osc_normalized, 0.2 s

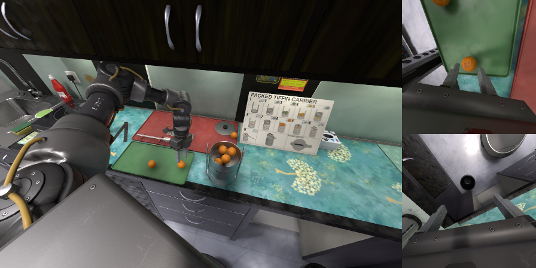R 355 -523 327, 0 0 -100, 0 100 0, 110. L 440 367 63, -30 -12 -95, 95 -6 -29, 43. Base. Head 33 44. Camera 119 45 657, 61 39 -69, 54 -84 0

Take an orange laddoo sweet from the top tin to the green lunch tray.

[0.000, 0.000, 0.000, 0.000, 0.000, 0.000, -1.00, 0.068, -0.090, 0.208, 0.030, -0.078, -0.018, 0.22, 0.000, 0.000, 0.000, 0.000, 0.000]
